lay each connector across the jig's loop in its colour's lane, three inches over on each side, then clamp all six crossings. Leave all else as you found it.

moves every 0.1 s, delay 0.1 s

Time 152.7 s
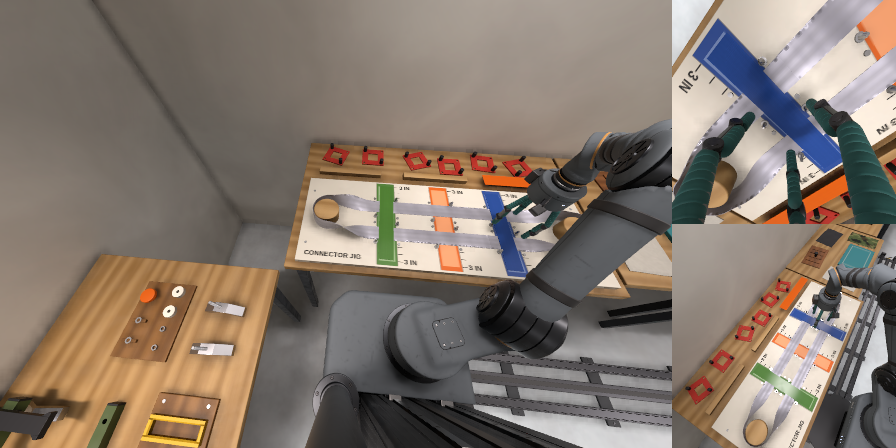C559 R643654345501600502401500512090e612554303

R462484538514517499500
R456496543516520499500
R455502543515521501500
R455504544513520503500
R455504544511520504500
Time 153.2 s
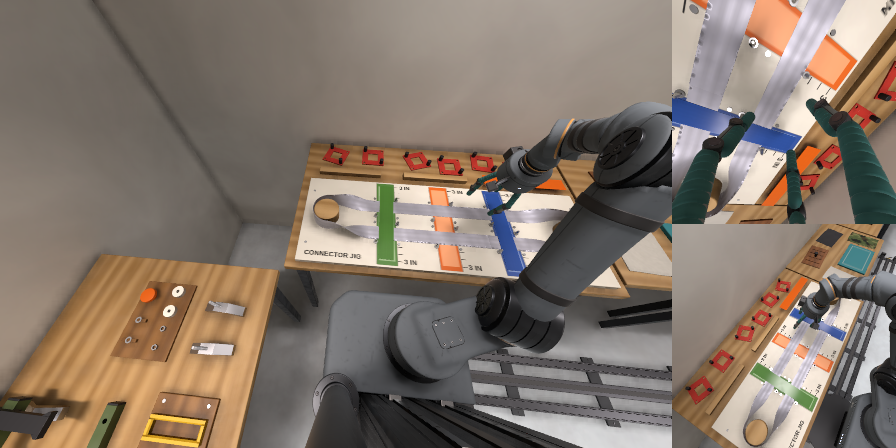C559 R625648364506597523409496541090e598547301

R454504543508520505500
R454505542504520507500
R455505542500520508500
R455505541497521508500
R454505540494521508500
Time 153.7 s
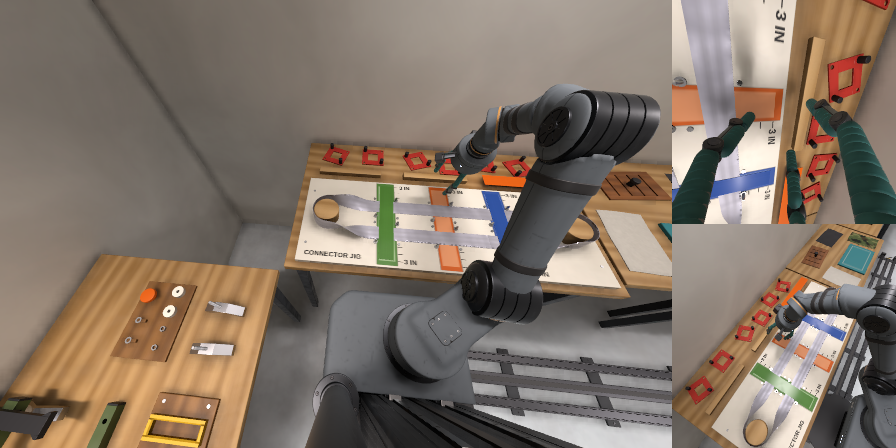C559 R598651389507595530435482573090e585548316

R455505540491520508500
R456505540488520507500
R458505538488519506500
R462504533490514504500
R469503527494509502500
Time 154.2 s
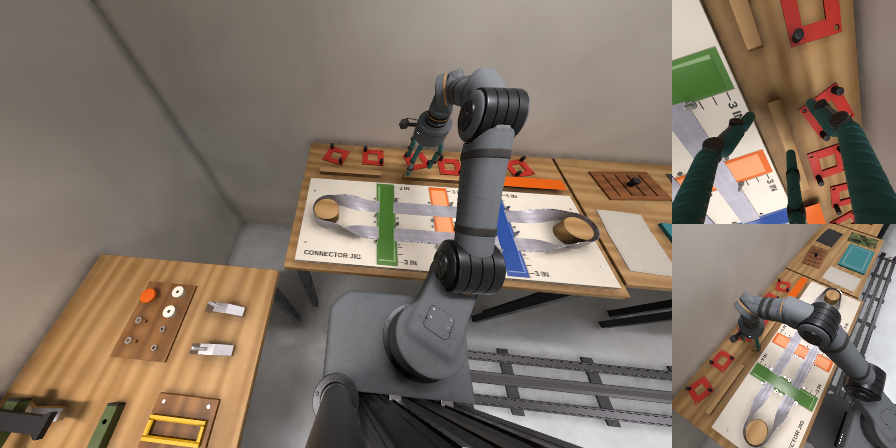C559 R574653410501600508469493595090e571562344

R478502519498505501500
R487501513500502501500
R495500507
hold
hold
